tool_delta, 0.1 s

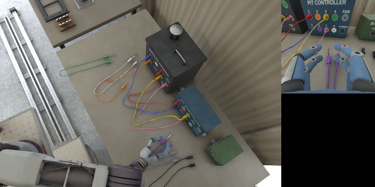R 120 1108 101, 69 34 64, 69 -1 -73, 30, tips 19 -23 147, 18 23 147, -18 23 147, -18 -23 147. Base. Camera 1175, 0 95 32, 100 0 0

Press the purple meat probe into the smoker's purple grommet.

R486500508499500500501i500500500m500500500r500500500 B500500500
